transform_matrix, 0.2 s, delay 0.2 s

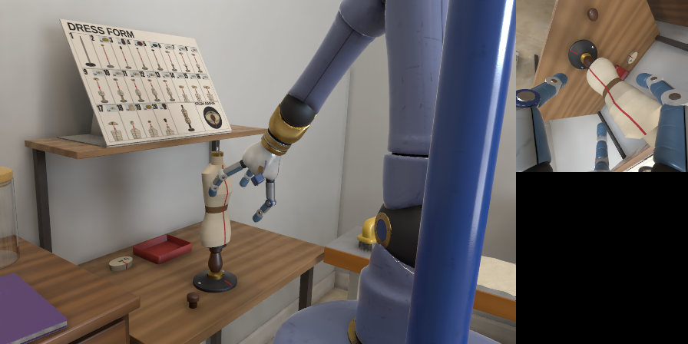R 517 -23 235, 54 18 -82, 78 26 57, 111, tips 0 -63 147, 55 32 147, -55 32 147. Base. Camera -236 502 492, 78 -59 -21, -60 -80 4
matrix: -0.318 0.781 0.538 0.517 0.948 0.264 0.176 -0.023 -0.004 0.566 -0.824 0.235; gripper: 0.111; thumb: 0.000 -0.063 0.147; index: 0.055 0.032 0.147; middle: -0.055 0.032 0.147
base: 0.000 0.000 0.000

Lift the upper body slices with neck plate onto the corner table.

matrix: -0.293 0.769 0.567 0.528 0.956 0.239 0.170 -0.023 -0.005 0.592 -0.806 0.237; thumb: 0.000 -0.064 0.147; index: 0.055 0.032 0.146; middle: -0.055 0.031 0.146
